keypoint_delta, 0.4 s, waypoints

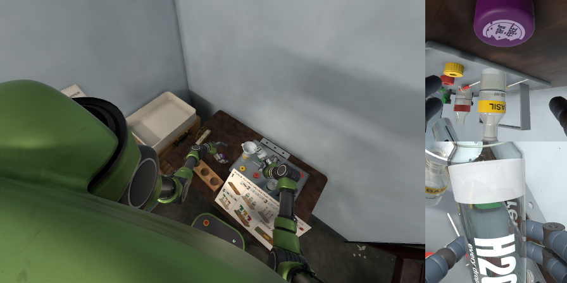R 325 855 377, 21 66 73, 76 -58 31, 49, tips 0 -33 145, 12 32 146, -12 32 146. L 87 960 486, 81 58 -3, 6 -3 100, 104, tips 0 61 146, 12 -60 147, -12 -60 147. Base. Camera 1043, 0 86 52, 100 0 0

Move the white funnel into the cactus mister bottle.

R564494421527469526497475510t500530490i500479494m500477494 L593390534516516421392564483t500500500i500499500m500500500
